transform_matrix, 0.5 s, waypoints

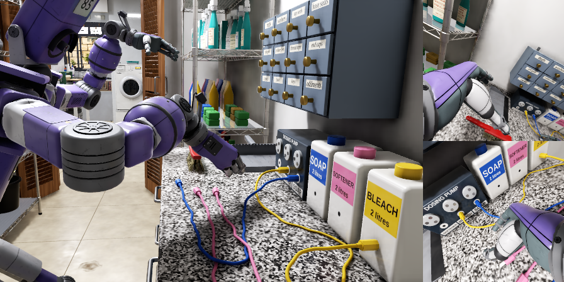R 582 -204 84, 50 58 -64, 52 -79 -32, 29, tips 15 16 124, 15 78 125, 6 43 74, -10 40 66. L 499 276 388, 27 -82 -51, -95 -30 -2, 96, tips 15 12 123, 21 -106 124, 4 -106 125, -13 -107 122. Base. Camera 237 -1006 338, 33 92 -21, 94 -33 2
right matrix: 0.694 0.518 0.500 0.582 0.173 -0.794 0.583 -0.204 0.699 -0.318 -0.641 0.084; gripper: 0.029; thumb: 0.015 0.016 0.124; index: 0.015 0.078 0.125; middle: 0.006 0.043 0.074; ring: -0.010 0.040 0.066
left matrix: 0.135 -0.954 0.268 0.499 -0.496 -0.299 -0.815 0.276 0.858 -0.023 -0.513 0.388; gripper: 0.096; thumb: 0.015 0.012 0.123; index: 0.021 -0.106 0.124; middle: 0.004 -0.106 0.125; ring: -0.013 -0.107 0.122
base: 0.000 0.000 0.000

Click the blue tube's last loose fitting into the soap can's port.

right matrix: 0.394 0.887 0.240 0.514 0.587 -0.444 0.677 -0.154 0.707 -0.126 -0.696 0.083; index: 0.014 0.078 0.126; middle: 0.006 0.043 0.075
